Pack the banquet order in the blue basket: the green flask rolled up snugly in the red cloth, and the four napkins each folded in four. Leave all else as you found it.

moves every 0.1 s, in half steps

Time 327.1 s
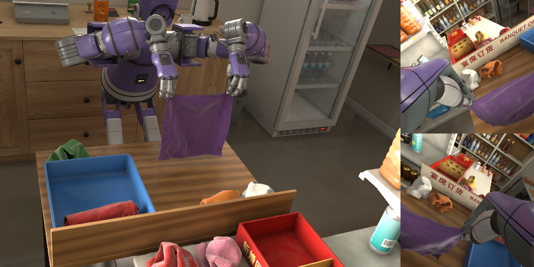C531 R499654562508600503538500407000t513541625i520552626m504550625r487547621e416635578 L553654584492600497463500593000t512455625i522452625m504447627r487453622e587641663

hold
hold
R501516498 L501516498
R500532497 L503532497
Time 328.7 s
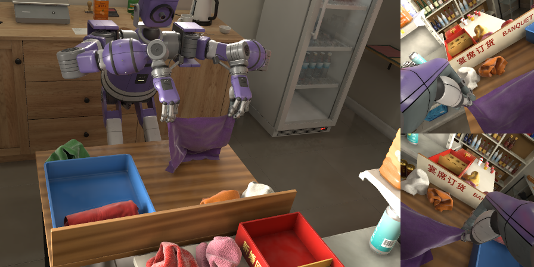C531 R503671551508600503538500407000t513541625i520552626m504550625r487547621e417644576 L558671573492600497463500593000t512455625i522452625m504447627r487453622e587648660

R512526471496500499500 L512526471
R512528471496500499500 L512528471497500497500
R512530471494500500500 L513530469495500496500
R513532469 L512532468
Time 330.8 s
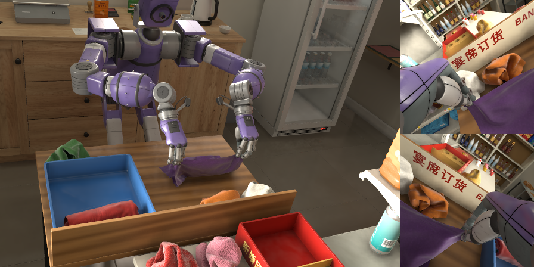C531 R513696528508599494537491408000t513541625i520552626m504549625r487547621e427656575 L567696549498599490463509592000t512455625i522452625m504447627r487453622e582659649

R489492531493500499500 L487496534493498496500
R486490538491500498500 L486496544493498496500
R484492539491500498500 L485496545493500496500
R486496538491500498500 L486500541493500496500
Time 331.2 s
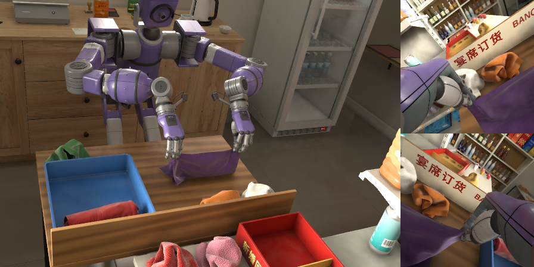C531 R510694534510599488537485408000t513541625i520552626m504549625r487547621e421657575 L565695557501599485463515592000t512455625i522452625m504447627r487453622e586660656

R487498534491500498500 L484502539493500496500
R487500534491500498500e480498501 L486500538494500495500
R488502535491500498500 L486502538494500495500
R488504532491502498500 L487506536493500496500e511500530
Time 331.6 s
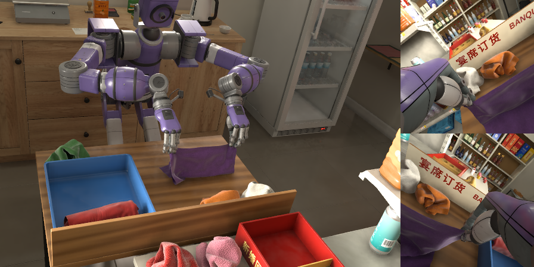C531 R508694541512598482537479410000t513541625i520552626m504549625r487547621e417657575 L562695565505598479463521591000t512455625i522452625m504447627r487453622e588661663

R489510531492502501500 L487512536493500496500
R491516529492500501500 L488516535492500493500
R489524531490500499500 L488524535492500493500
R489530531491500498500 L488528532494500495500
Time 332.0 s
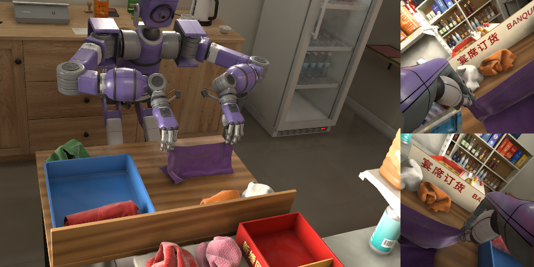C531 R506697547512596475536472411000t513541625i520551626m504549625r487547621e415659576 L559698572509596474464528589000t512455625i522452625m504447627r487453622e590663669

R491532529491500498500 L489532531494500495500
R492536528493502499500 L489538531494498495500
R492536525492502501500e499516502 L491538529493498496500
R497526516494500500500 L493524518494500498500
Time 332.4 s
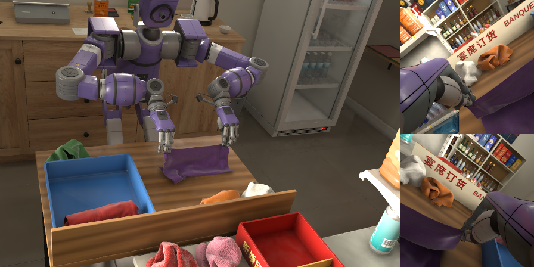C531 R504704553513594469535467412000t513541625i520551626m504549625r487547621e414664576 L557705578512594469464533587000t512455625i522452625m504447627r487453622e591667674

L496508507
hold
hold
hold
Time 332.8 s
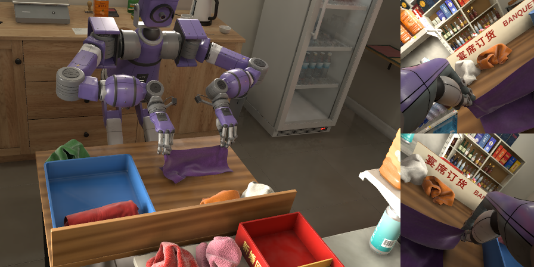C531 R504705554513594468535466413000t513541625i520551626m504549625r487547621e414664576 L557707579512594468465534587000t512455625i522452625m504447627r487453622e591668675

R497478500506500500500 L501476498506500502500
R497456500511500502500 L501452498510500506500
R496442502516500503500 L498438499513500509500
R496444507516500503500 L499442502513500509500e502460489
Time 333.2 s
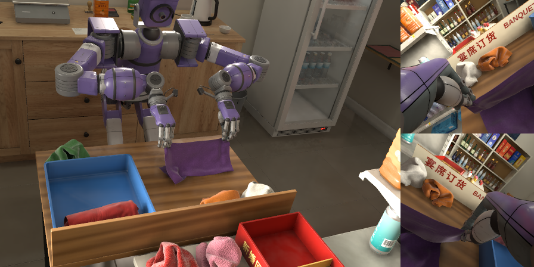C531 R503697554512596476536474410000t513541625i520551626m504549625r487547621e413660576 L556698579508596475463527589000t512455625i522452625m504447627r487453622e591664673

R495444509516500503500 L499444502513502509500
R494446510515498505500 L499444502512502508500
R494450510515498505500e500464500 L497446503512500508500
R494450510514500502500e497466500 L497448503515500507500i498511495
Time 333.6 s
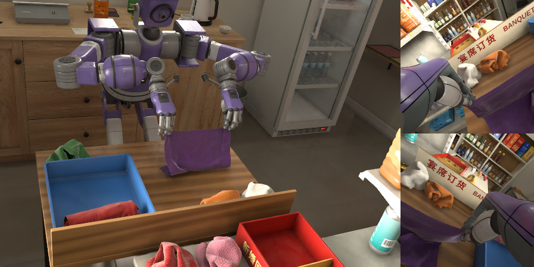C531 R502687557509598485537483409000t513541625i520552626m504549625r487547621e413653576 L556688580503598482463518591000t512455625i522452625m504447627r487453622e591657671

R492450512514500502500e502468501 L499450504515500507500
R493452515514500502500e502474501 L498450506512500508500
R494450516510500504500e502470501 L496448510508500507500i496509496
R494454519507500504500 L494452513506502502500
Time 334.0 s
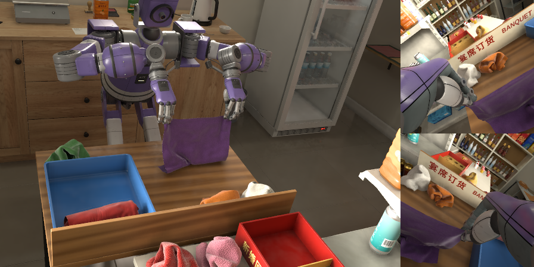C531 R500676560508600495537492407000t513541625i520552626m504550625r487547621e413647576 L555676582498600491462508592000t513455625i524454624m504447627r487453622e590651668

R492456522 L493454518504500501500
R491456526504500501500 L492456522504500501500
R488456529506500502500 L489456528504500501500i496509496
R488456532 L488458532506500502500
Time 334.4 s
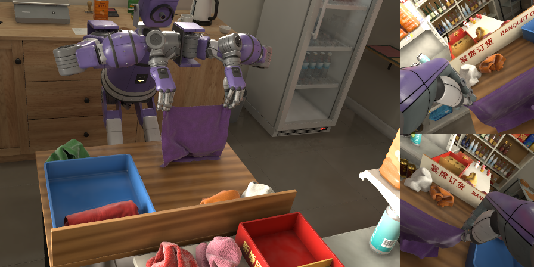C531 R498667566506600498537496407000t513541625i520552626m504550625r487547621e414642577 L553667587497600494463505593000t513455625i523454624m504447627r487453622e590647668

R488458532504500501500 L485458535506500502500
R487458534506500502500 L484460537t504481493
R484460537e499468507 L484460539504500501500
R485464535504500501500e494462510 L486464538506500502500
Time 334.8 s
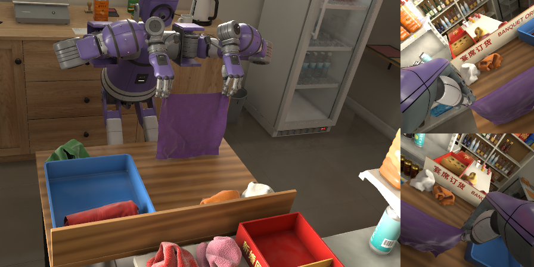C531 R495658573505600501537499407000t513541625i520552626m504550626r487547621e414637578 L550658595496600497463501593000t512454625i522453625m504447627r487453622e590643669

R490478523e495472509 L491476526
hold
R500500500502500501500
hold
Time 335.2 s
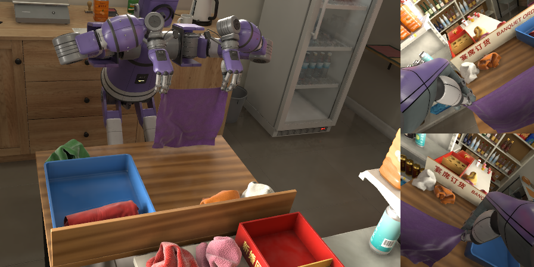C531 R494657575505600502537500407000t513541625i520552626m504550626r487547621e413633579 L549656597495600498463500593000t512454624i522453624m504447627r487453622e590642670

hold
hold
hold
hold
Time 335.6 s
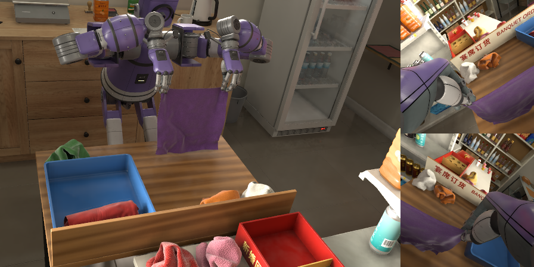C531 R494656575505600502537500407000t513541625i520552626m504550626r487547621e413633579 L549656597495600498463500593000t512454624i522453624m504447627r487453622e590642670

hold
hold
hold
hold
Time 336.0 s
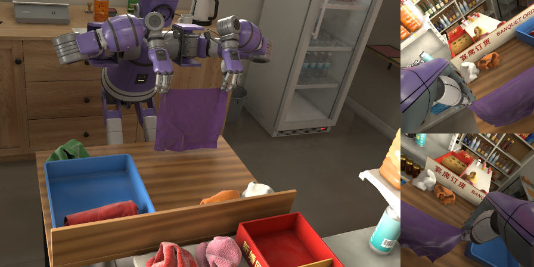C531 R494656575505600502537500407000t513541625i520552626m504550626r487547621e413633579 L549656597495600498463500593000t512454624i522453624m504447627r487453622e590642670

hold
hold
R501520496 L501520496
R504538490 L502538491
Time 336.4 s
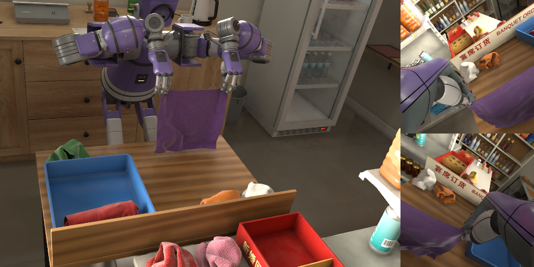C531 R495659575505600502537500407000t513541625i520552626m504550626r487547621e413634579 L549659597495600498463500593000t512454624i522453624m504447627r487453622e590642670

R506542484 L505542485e503514505
R509532481 L510532479
R511522472 L512520471
R514516462 L514516462
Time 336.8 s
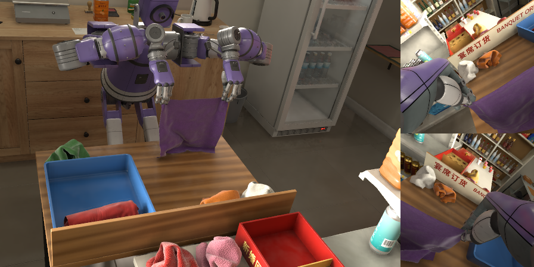C531 R497665570505600502537500407000t513541625i520552626m504550626r487547621e413638578 L551665592495600498463500593000t512454624i522453624m504447627r487453622e590645669

R518514455 L517516456
R519514453 L519514453
R517516456e507504498 L518514455
R515518458 L518516458
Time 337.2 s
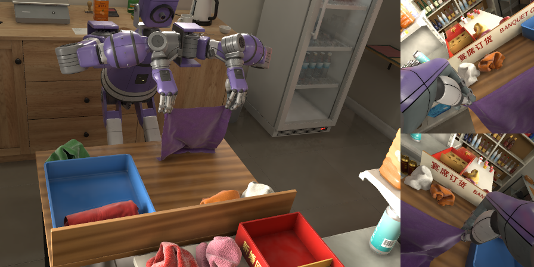C531 R500668560505600502537500407000t513541625i520552626m504550626r487547621e415641577 L555668582495600499463499593000t512453624i522453624m504447627r487453622e589647665

R517518459 L516520461
R517522462 L516524463
R516522463 L516522463
R514524462 L517524462
